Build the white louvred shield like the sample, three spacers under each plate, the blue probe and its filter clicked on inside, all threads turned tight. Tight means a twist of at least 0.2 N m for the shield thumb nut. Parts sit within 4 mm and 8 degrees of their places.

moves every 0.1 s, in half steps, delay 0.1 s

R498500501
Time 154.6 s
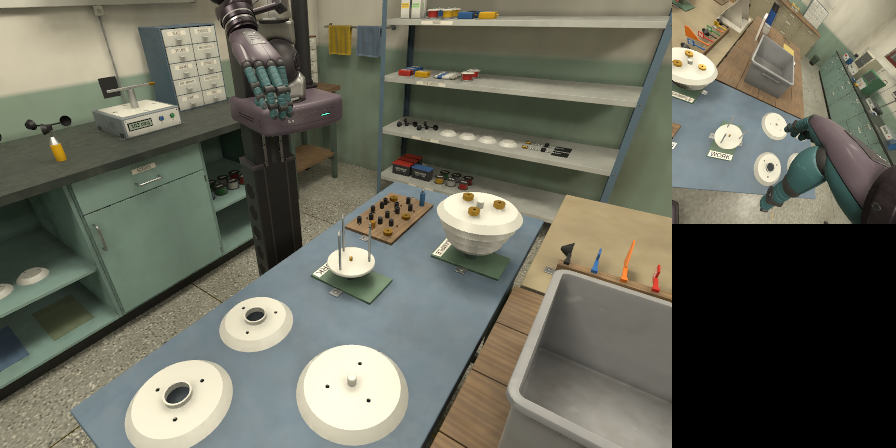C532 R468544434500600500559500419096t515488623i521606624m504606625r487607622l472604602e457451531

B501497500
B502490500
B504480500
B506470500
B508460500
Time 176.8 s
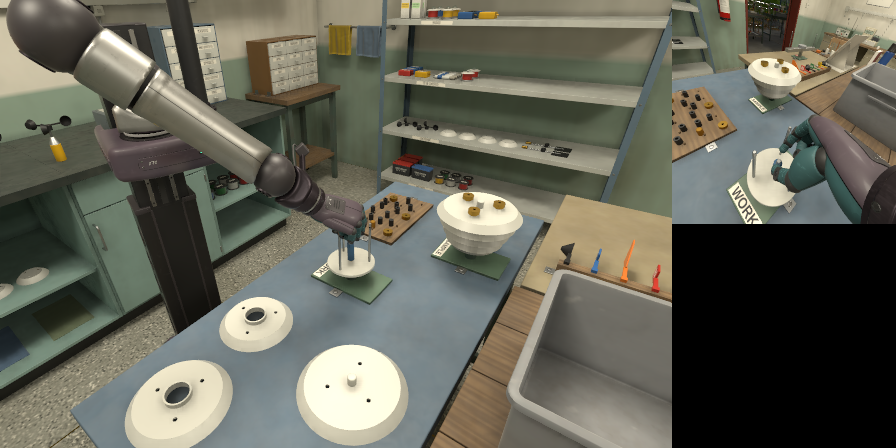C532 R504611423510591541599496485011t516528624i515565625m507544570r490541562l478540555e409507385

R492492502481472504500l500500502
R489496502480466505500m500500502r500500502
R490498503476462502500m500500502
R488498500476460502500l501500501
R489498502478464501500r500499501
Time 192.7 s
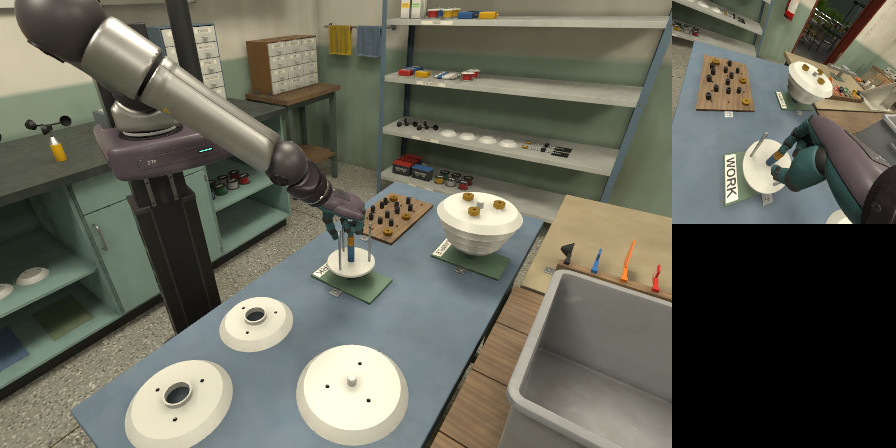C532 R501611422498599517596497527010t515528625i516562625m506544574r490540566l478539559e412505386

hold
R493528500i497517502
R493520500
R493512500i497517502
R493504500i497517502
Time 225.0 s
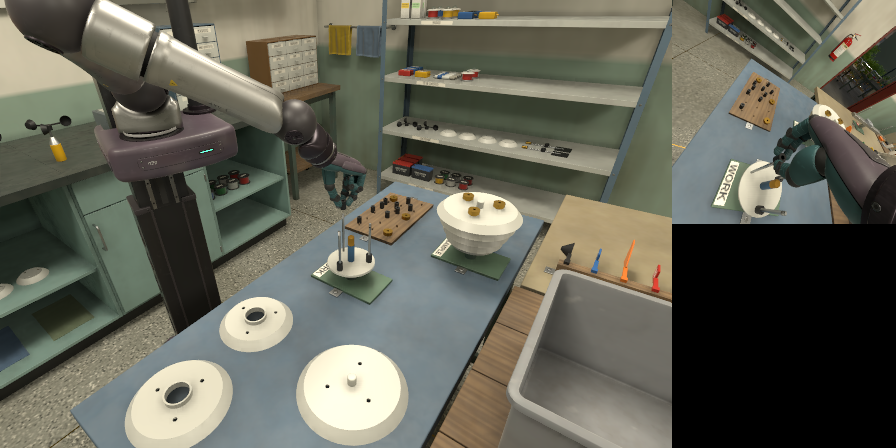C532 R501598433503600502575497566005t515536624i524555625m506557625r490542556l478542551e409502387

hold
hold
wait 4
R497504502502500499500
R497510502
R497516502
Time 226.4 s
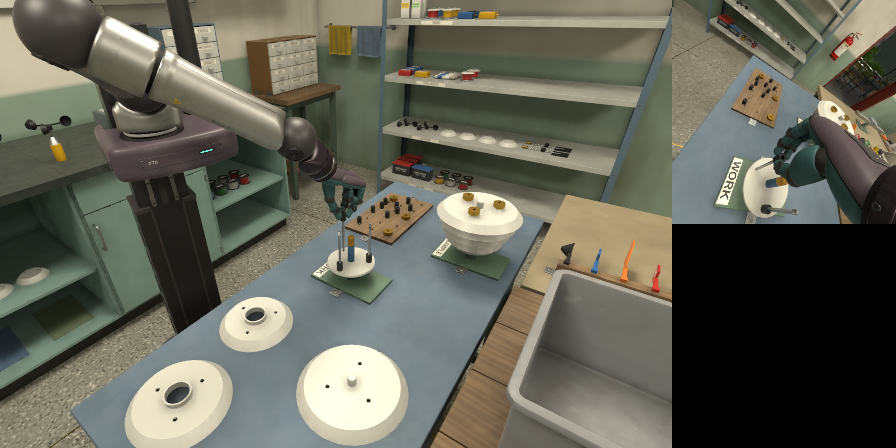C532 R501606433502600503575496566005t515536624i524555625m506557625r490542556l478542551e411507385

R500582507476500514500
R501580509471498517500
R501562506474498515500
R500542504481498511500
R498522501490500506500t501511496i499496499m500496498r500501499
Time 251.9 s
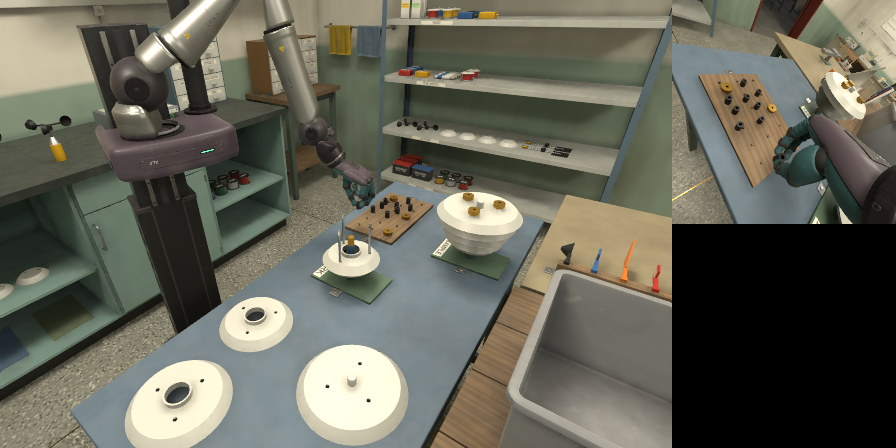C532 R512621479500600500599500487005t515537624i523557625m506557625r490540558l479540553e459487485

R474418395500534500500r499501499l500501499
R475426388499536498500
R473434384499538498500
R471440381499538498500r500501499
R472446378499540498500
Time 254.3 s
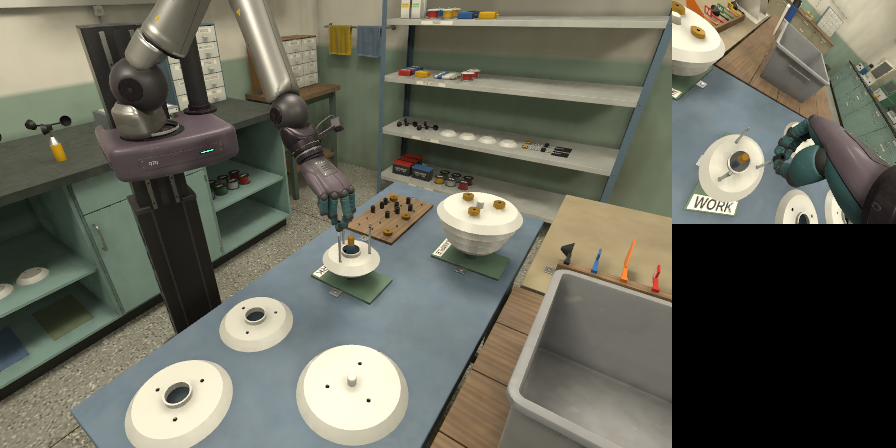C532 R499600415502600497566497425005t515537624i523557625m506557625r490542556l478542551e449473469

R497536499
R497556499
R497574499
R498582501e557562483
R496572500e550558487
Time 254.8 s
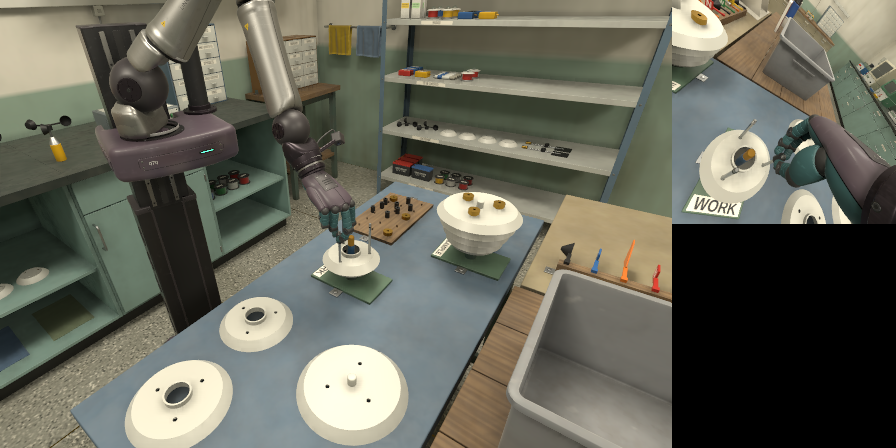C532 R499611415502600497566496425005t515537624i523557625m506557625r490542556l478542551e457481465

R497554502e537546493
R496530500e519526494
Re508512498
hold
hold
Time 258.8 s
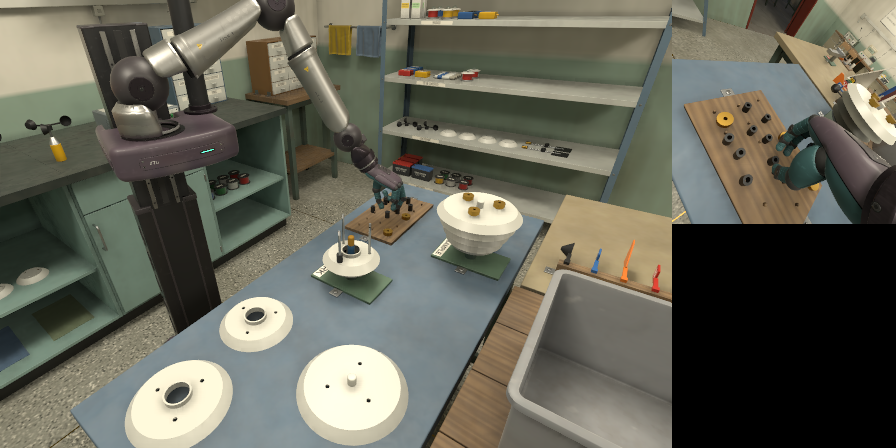C532 R535632492500600500599500485019t515530625i523564625m506564625r490540566l478539559e463504500

hold
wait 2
R497508499
R496518500t500506500i500495500m500496500
R496526500
R497526499t500506500i500495500m500496500
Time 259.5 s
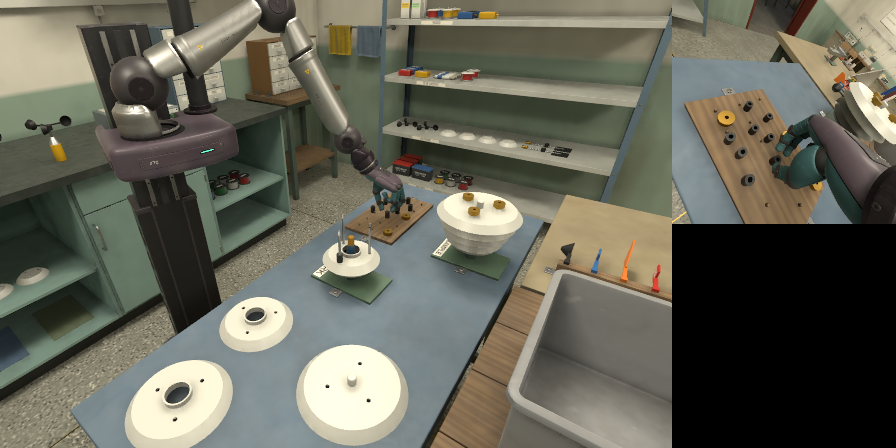C532 R535634492500600500599500485014t515533625i523561625m506561625r490540566l478539559e464505500

R497518499t500504500i500496500m500496500
Rt500503499i500499500m500499500
Rt500506498i500498499m500499499r500501498l501500498
Rt500507497m500498498r500500497
Rr500500497l501500497
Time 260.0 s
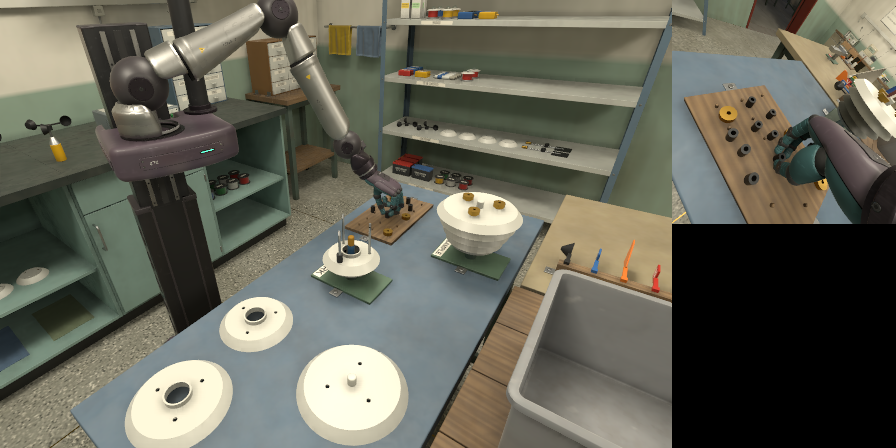C532 R535637492500600500599500485006t515537624i524558625m506559625r490540564l479539558e465508500

Rt501506498i499496499m500496499r500500497
R499494498r500500497l501500498
R499482498r500500497l500500498
R497460495498502501500r500500497l500500498
R494432485500504500500
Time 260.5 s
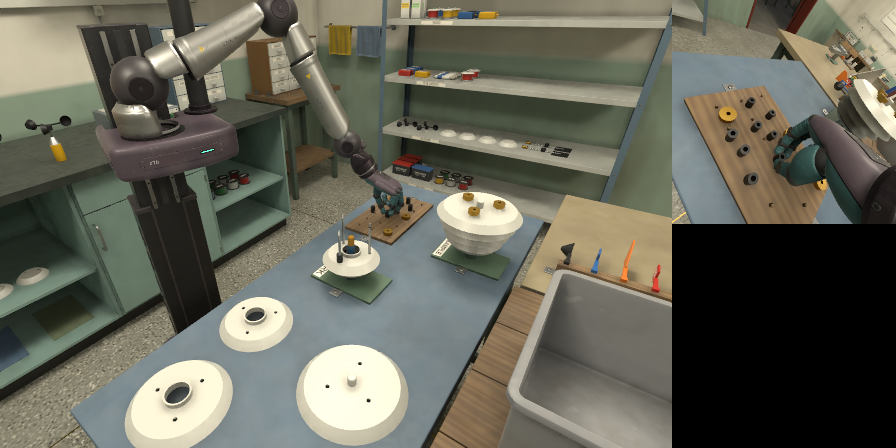C532 R535636492500600500599500485006t515537624i523557625m507559625r491540560l479539555e465507500

R489414465500512500500r500501498l500501498
R480408438500520500500
R474412414499528498500
R470418400499532498500r499501499l500501499
R468428392499536498500
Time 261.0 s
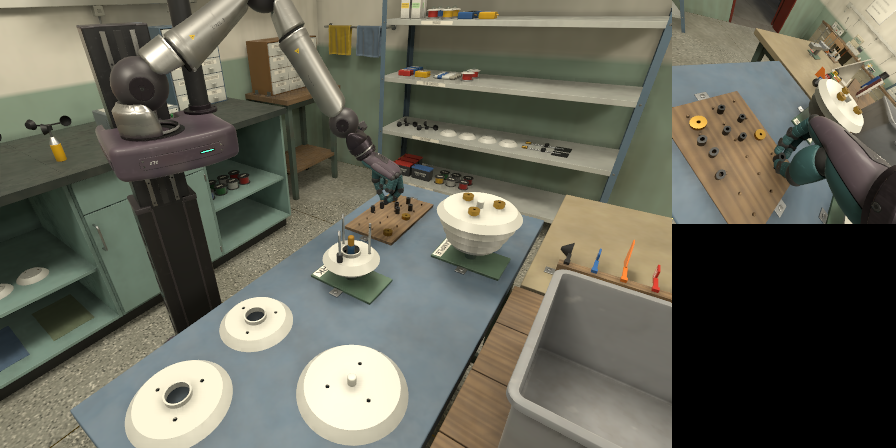C532 R532619481501600500596499473006t515537624i523557625m507559625r491541558l479540552e458494499

R467434385499536498500t501508498r499501499l500501499
R466442384499538498500t501509497i499496498m499496498r500501499l500501499
R465444382499538498500t501510497i499495498m499495498r500502499
R465448379497540499500t500506498i500497499m500497499
R464452378498540501500
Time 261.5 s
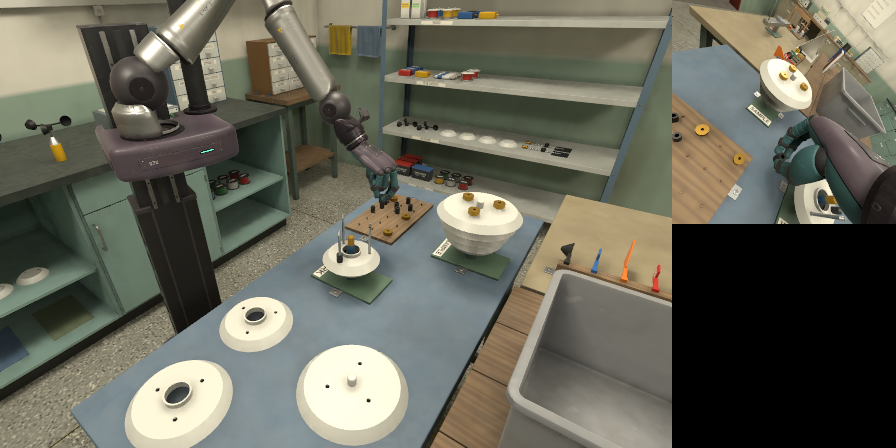C532 R525605457502600499585498448005t515538624i523557625m506558625r490543556l478542551e452485496

R464458378498540501500
R463462376499540498500i499497499
R465470382499538498500
R467480394497534499500
R475494420497526499500
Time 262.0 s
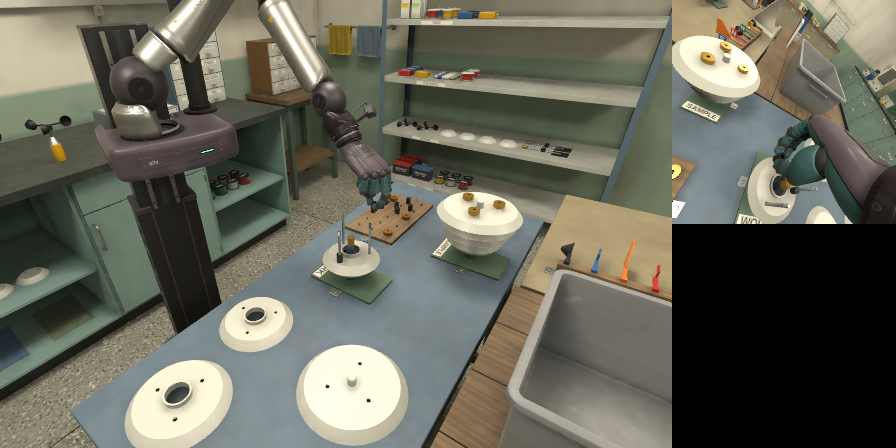C532 R518597431502600498567497426006t515537624i524557625m506559625r490543556l478542551e452483493

R484508452497516499500
R491514475500508500500
R495510491500504500500
R496504498
hold
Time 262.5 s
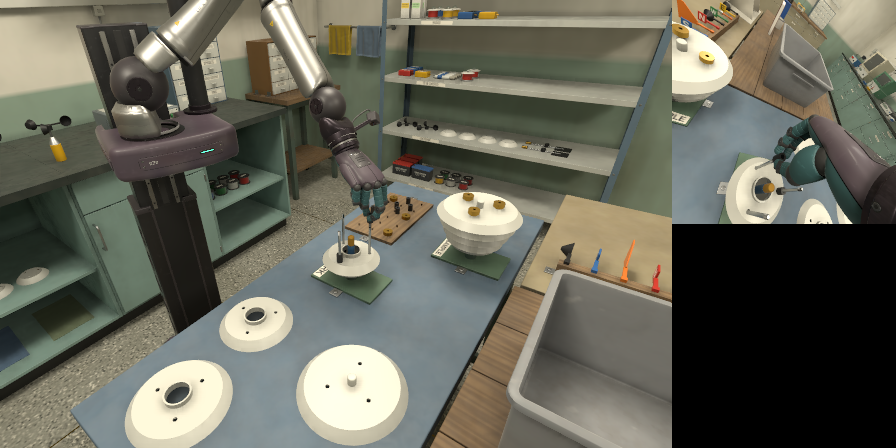C532 R515599422502600497559497419006t515537624i524557625m506559625r490543556l478542551e455485491

hold
hold
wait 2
R497500502496500500500t501506498m500496498
R498502504494500501500
R498506504
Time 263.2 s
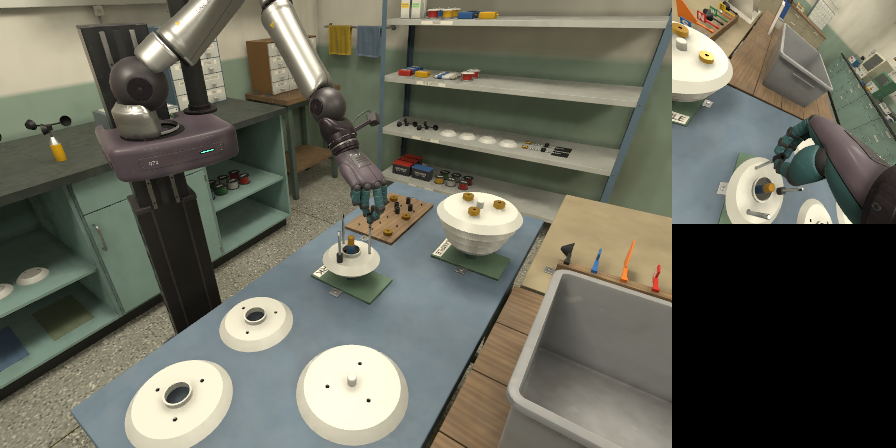C532 R515599422502600496559495419006t515537624i524557625m507558625r490543556l478542551e455487494

R498510504
R497518502
R497526499
R497542499
R497558499
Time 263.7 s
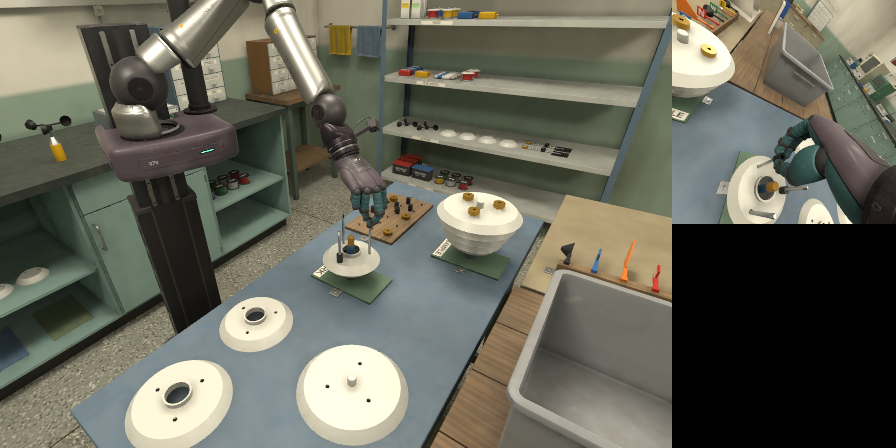C532 R515604423501600494559495419006t515537624i524557625m507558625r490543556l478542551e458490494

R498574501
R497576499
R496566500
R496546500
R497526502
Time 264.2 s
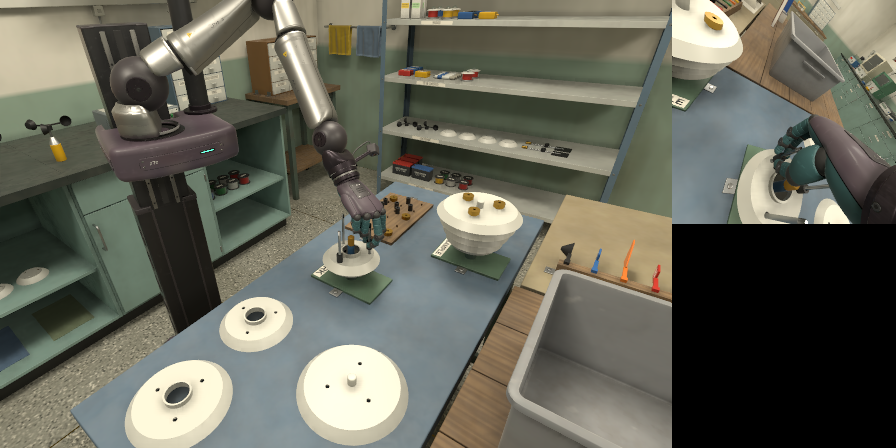C532 R515617423501600494559495419006t515537624i524557625m507558625r490543556l478542551e464498492

hold
hold
hold
hold
Rt500503499i500498499m500498499
Rt500499500i500499500m500499500
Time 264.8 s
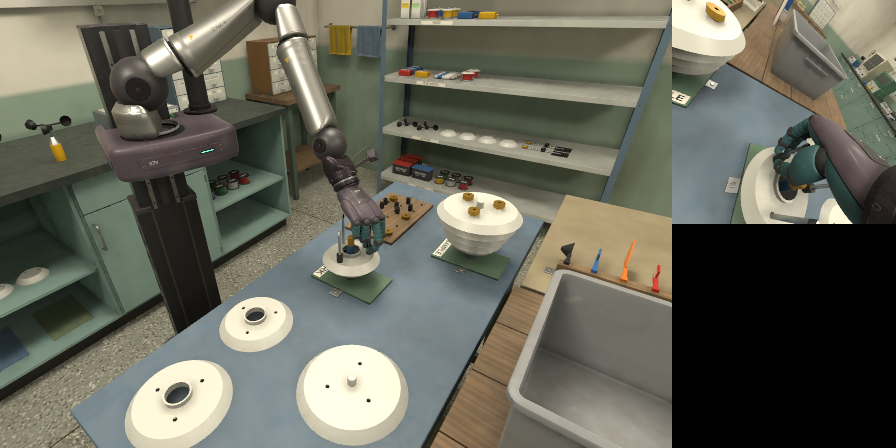C532 R515620423501600494559495419006t515537624i524557625m507559625r490543556l478542551e465500491

Rt500498500i500502500m500502500
Rt500498500i500503500m500503500
hold
Rt500499500
R497492499t500496500i500503500m500502500r500500503l500499501
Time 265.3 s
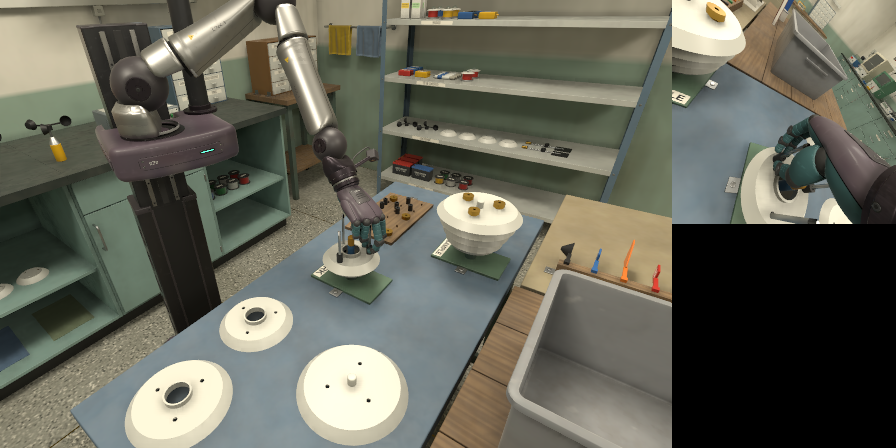C532 R515620423501600495559495419011t515535624i524560625m507562625r490543556l478542551e465500491

R497480499i500503500r500500504l501498505
R497458499t500496500r500499504l500499504
R497432499r500498506l501498504
R497414499l501498503
R498408501r500498503l501499503
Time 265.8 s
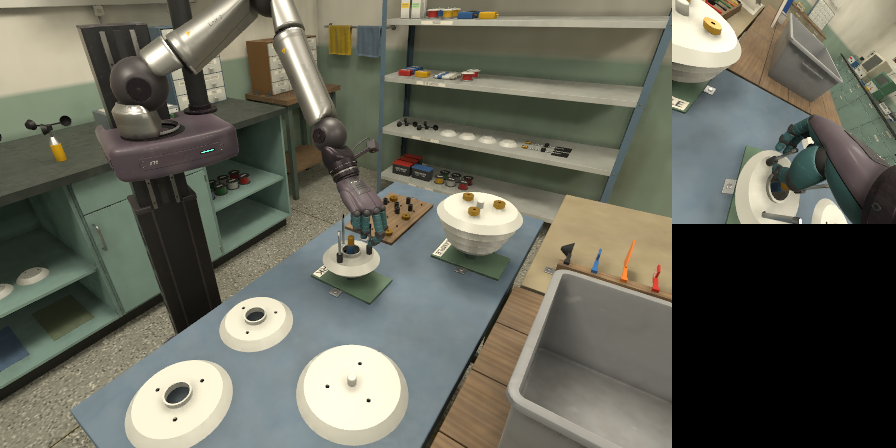C532 R515612423501600495559495419018t515530624i524563625m507563625r490541563l478539556e463496492

R500422507500496500500r500500502
R505444520500492500500r500500502
R512468541500484500500l500500501
R523488568500472500500
R530504589501464502500
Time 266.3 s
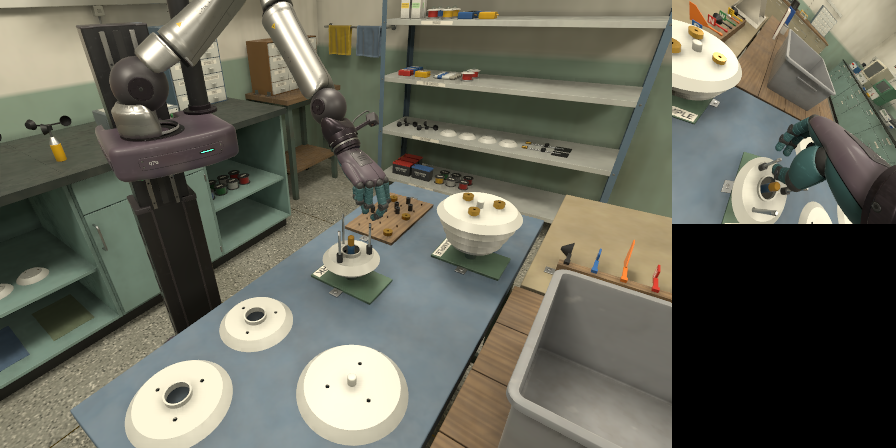C532 R517599427502600495563495423018t515530624i524563625m507563625r490541566l479539559e455487495

R535514605503458501500
R539522612503454501500
R540526613503454501500
R540530613503452501500
R540534613503454501500
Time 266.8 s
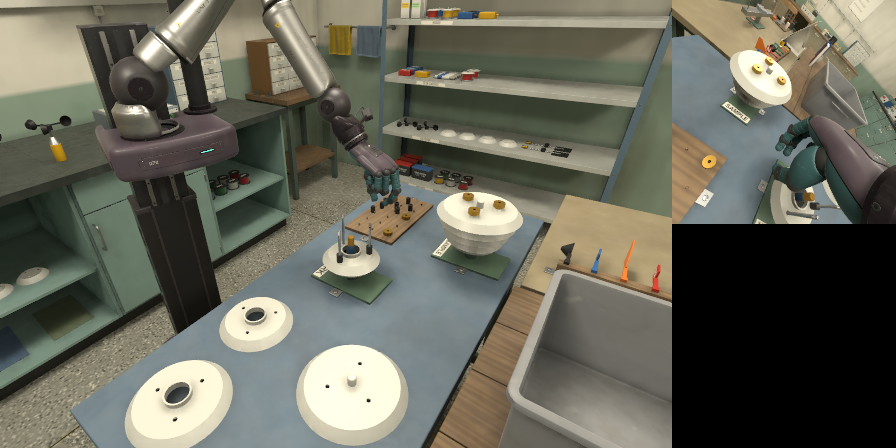C532 R526604451502600496586497449018t515530624i524563625m507563625r490541566l479539559e453484493

R540536613503454501500
R540538613503454501500
R540542613503454501500
R540546613503454501500
R539554612503454501500
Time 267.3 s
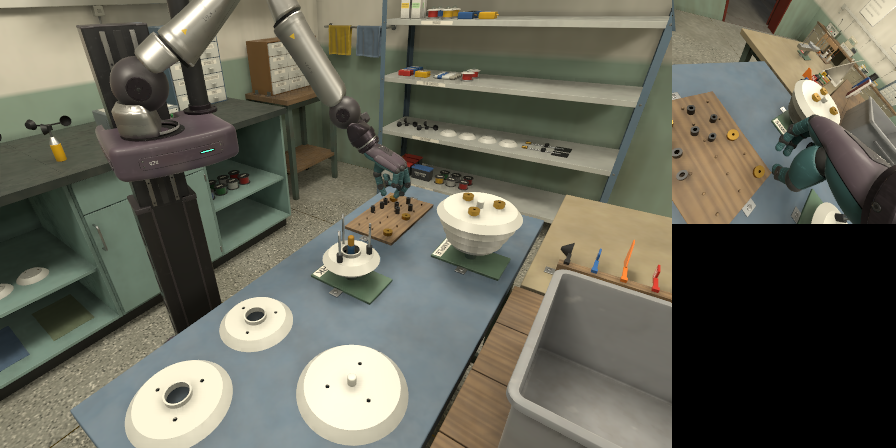C532 R535613476501600498598498481018t515530624i524563625m507563625r490541566l479539559e458488489

R538560610503454501500
R534566600503458501500
R529572587503464501500
R520568562503474501500
R509556536
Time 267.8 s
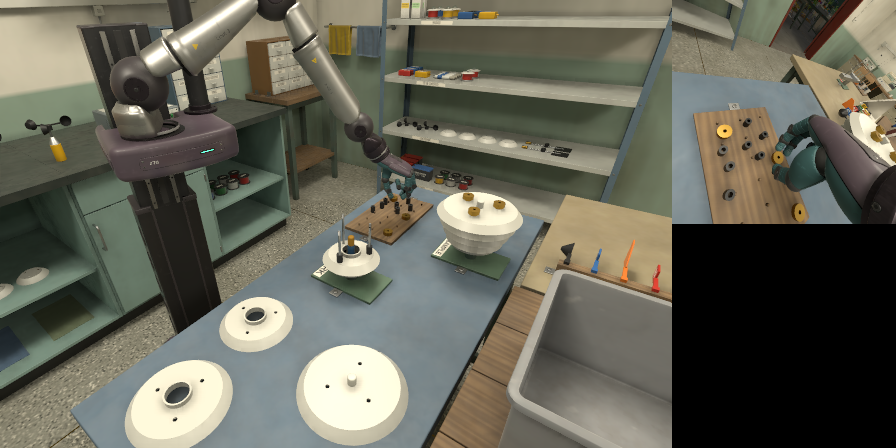C532 R542626495500600500600500508018t515530624i524563625m507563625r490541566l479539559e466498485

R503536514
hold
hold
hold
hold
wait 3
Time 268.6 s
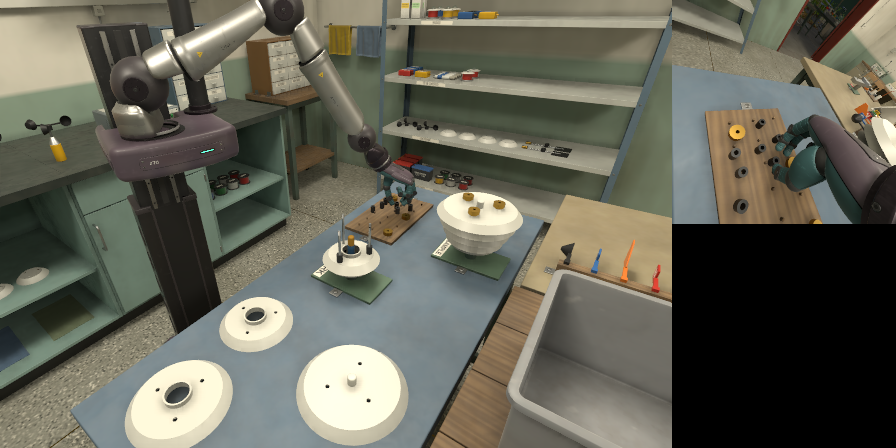C532 R543632498500600500599500512018t515530624i524563625m507563625r490541566l479539559e470505484

R497510499
R497520499500498500500t500504500i500496500m500496500
R496528498
R497526499i500496500m500496500
R497518499t500503500i500496500m500496500
Rt500503500m500496500
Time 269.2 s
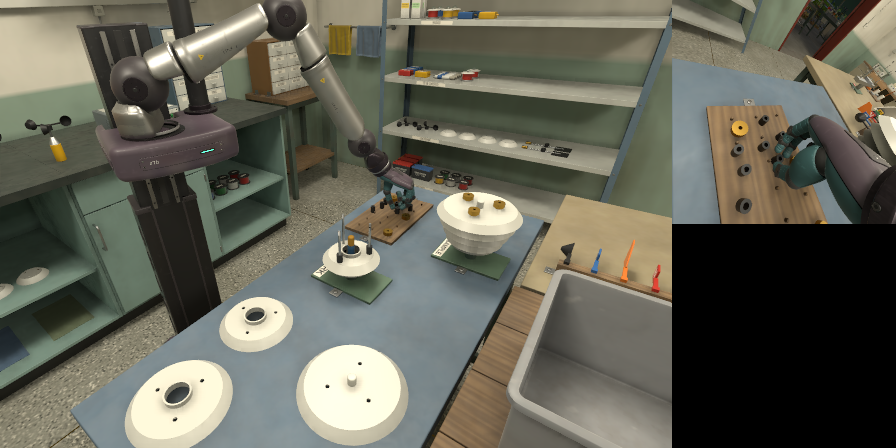C532 R543637498500600500599500513010t515534624i524559625m507559625r490541566l479539559e471509483

Rt500503500
R497500499t500501500m499500500
Rt501506498i499498499m499498499r500500498l500501499
Rt501510497i499496499m499496498r500500497l501500497
Ri499495498m500496498r500500497l501501497
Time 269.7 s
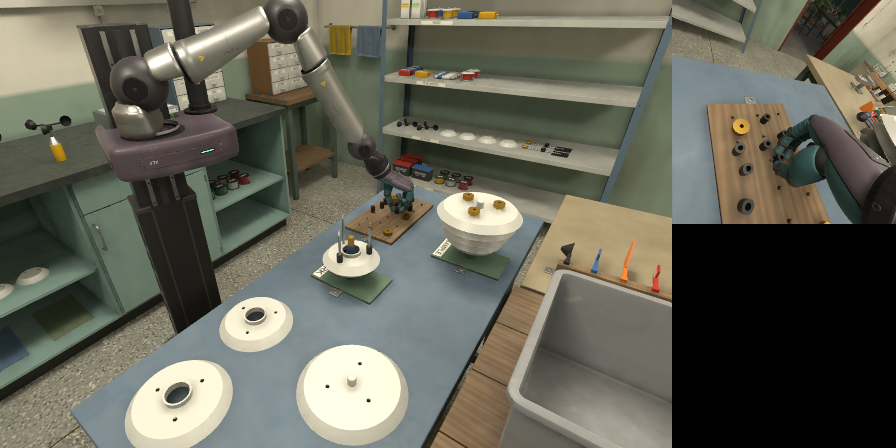C532 R543637498500600500599500513007t515535624i524557625m506557625r490541566l479539559e471510483

R497496499t500506499i499496499r500500497
R497486499i499496499r500500497l501501498
R496470498t500506498m500497499r500500497l500500498
R491442489r500500497l500500498
R482418476499498498500
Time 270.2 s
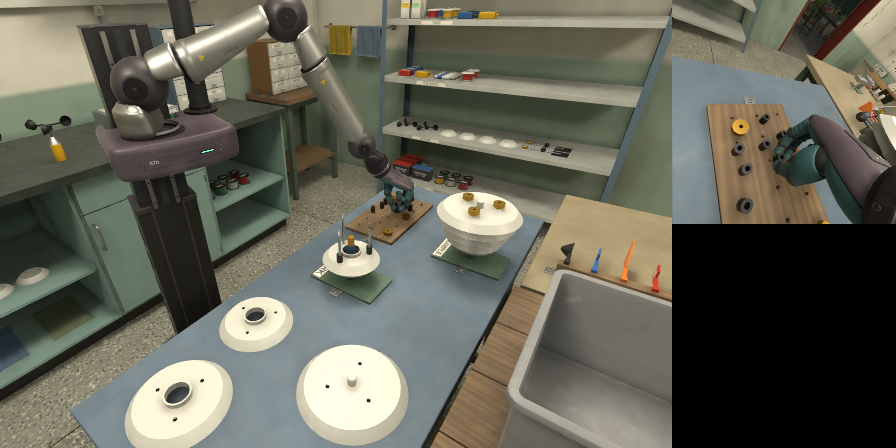C532 R543635497500600500599500513005t515536624i524557625m506556625r490541560l479540554e470506483

R466408453r500501497l500501498
R450408429499494498500t501507498
R439418410500494500500i499495498m500496498l500501498
R434424402500492500500t501509497r500501498l500501499
R430434397500492500500m500495498l500501499
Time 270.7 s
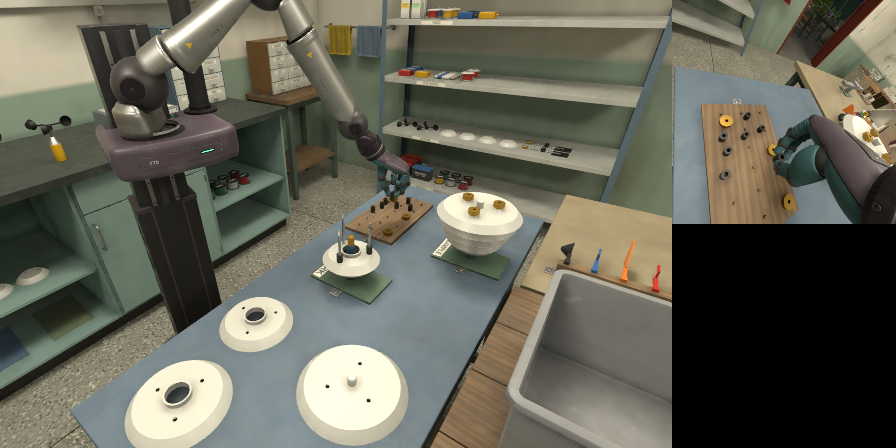C532 R536618487501600500599499515005t515536624i524556625m506556625r490542557l478541552e464491471

R430438397502492499500r499501499
R428444394502492499500i499495498
R427448392502492499500
R426452390499492498500
R426456390499492498500
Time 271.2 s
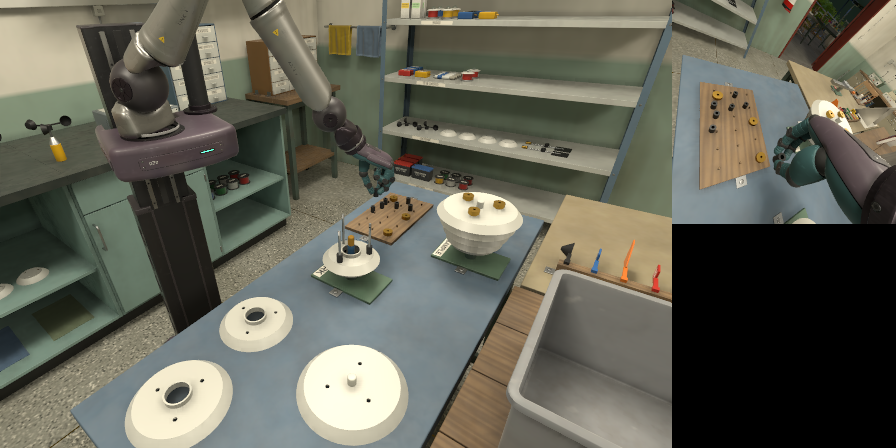C532 R522606465502600500598498521005t515536624i524556625m506556625r490542556l478542551e451478443

R425460389501492497500
R425466389502492499500
R430476395502494499500
R438486409502494499500
R457502437
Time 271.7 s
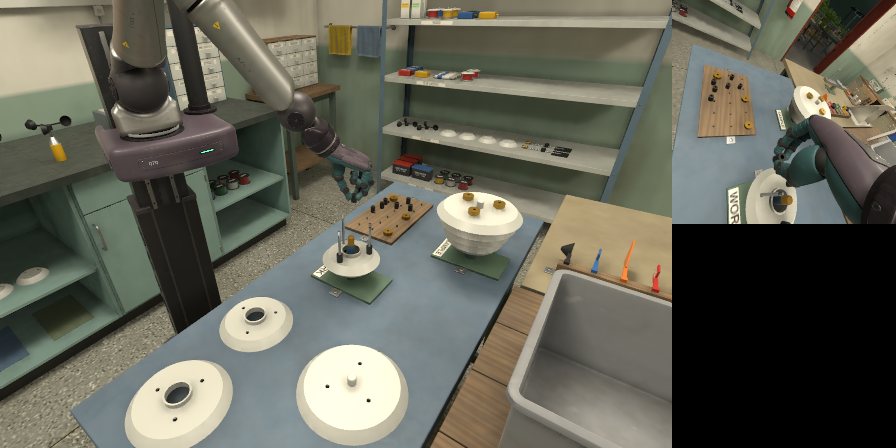C532 R505598439503600501596497527005t515536624i524556625m506556625r490542556l478542551e424477411

R475512464
R488514486
hold
hold
hold
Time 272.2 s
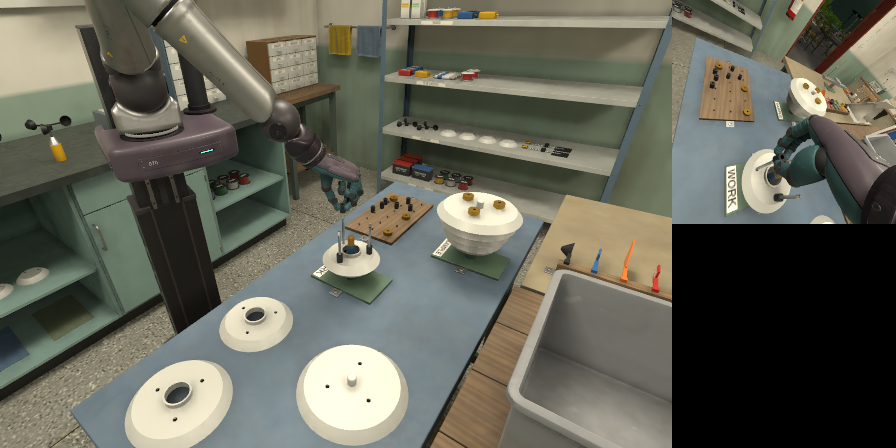C532 R501599433504600501596496528005t515536624i524556625m506556625r490542556l478542551e419481405

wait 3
R499500498501500502500
R499502498502500503500
R499506498
R497512499
R497520499
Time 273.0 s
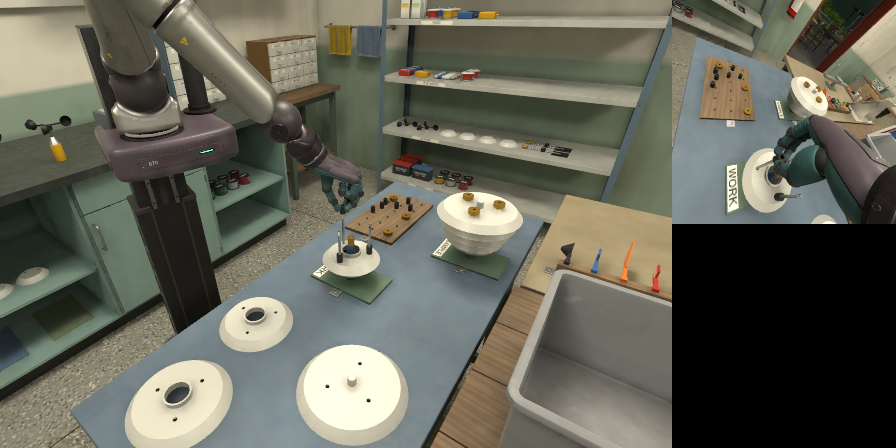C532 R501600433502600502596497528005t515536624i524556625m506556625r490542556l478542551e419482404

R498528501
R498544501
R498560501
R498572501
R498574501
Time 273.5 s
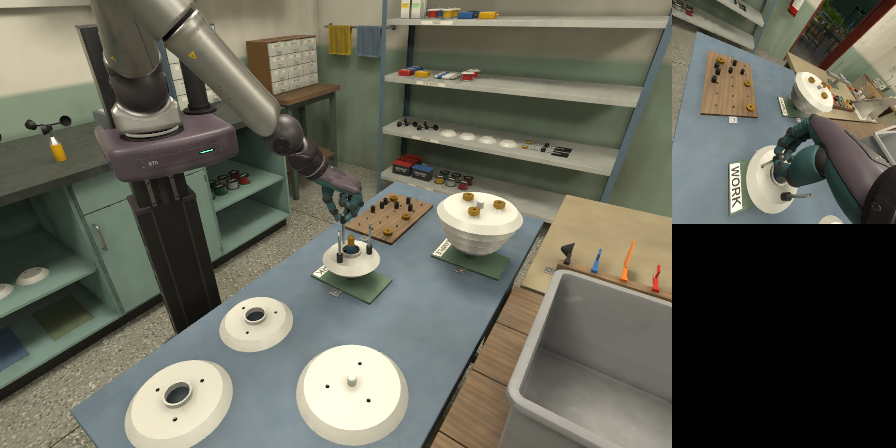C532 R501607433502600502596498528005t515536624i524556625m506556625r490542556l478542551e424486403

R496562500
R496544500
R496522500
hold
hold
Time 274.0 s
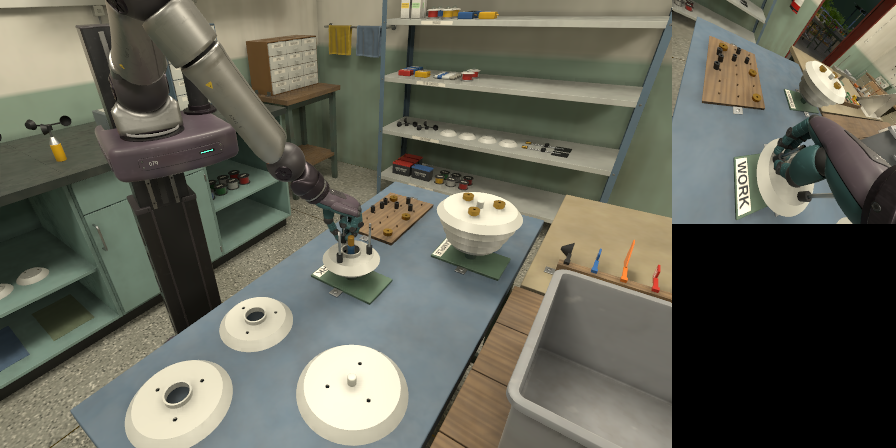C532 R501620433502600502596498528005t515536624i524556625m506556625r490542556l478542551e432493402

R498498501
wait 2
Rt501505499i499498499m500498499
Rt500499500i500499500m500499500
Rt500498500i500502500m500502500
Rt500497500i500503500m500503500
